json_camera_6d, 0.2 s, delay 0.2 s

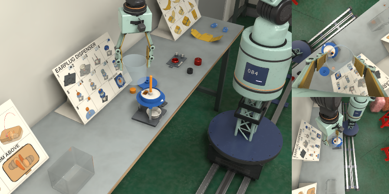R -49 -143 1491, -3 79 61, -97 12 -21, 106. Base. Camera 1141, 0 -78 -62
{"arm": {"position": [-0.049, -0.143, 1.491], "rotation": [0.239, 0.598, -0.765, -0.971, 0.123, -0.207], "gripper": 0.106}, "base": [0.000, 0.000, 0.000]}

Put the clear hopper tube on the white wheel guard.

{"arm": {"position": [0.021, -0.156, 1.523], "rotation": [0.239, 0.603, -0.761, -0.971, 0.144, -0.191], "gripper": 0.095}, "base": [0.000, 0.000, 0.000]}
